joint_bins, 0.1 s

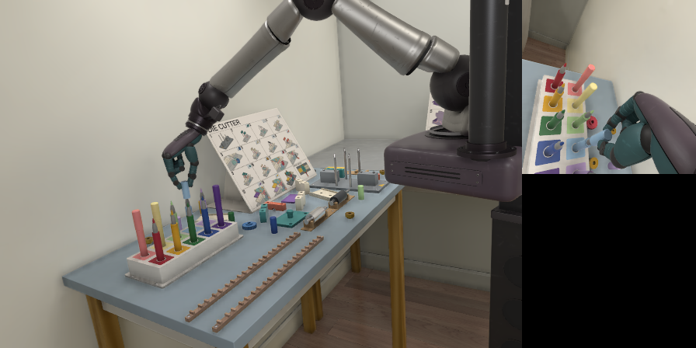R joints -45 53 -20 72 64 43 -82, 550 431 172, 0 1 -100, 26 96 1, 4, tips 15 33 124, 16 58 125, 7 45 64, -10 43 56, -22 42 51. Torso joints 735. Base. Camera -356 853 420, 78 -58 -25, -61 -78 -11

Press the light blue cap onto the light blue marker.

129 130 130 129 129 126 125 0 128 128 128 128 128 128 128 128 128 128 128 128 128 128 128 128 128 128 128
